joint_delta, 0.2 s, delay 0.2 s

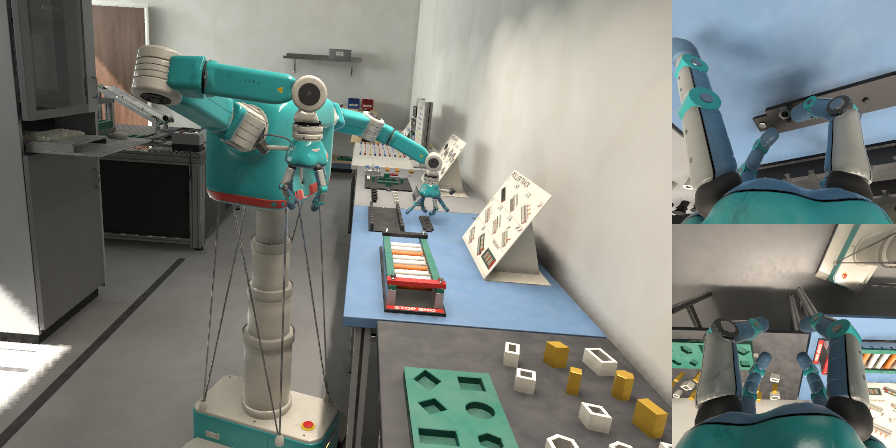R joints 66 117 -61 121 112 -85 -41, 301 -487 301, 0 0 -100, 45 89 0, 49, tips 0 -31 123, 31 0 123, 0 31 123, -31 0 123. L joints 31 81 -54 66 -86 65 -58, 382 655 25, 0 1 -100, 68 -74 -1, 23, tips 0 19 112, 95 0 110, 0 -18 111, -97 0 108. Torso joints 485. Base. Camera 696 -1469 559, -30 91 -27, 94 33 6

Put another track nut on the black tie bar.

Rt500500500i500500500m500499500r501500500 L496479497479495484492500t500500500i502500498m500500500r500500500 B500500500
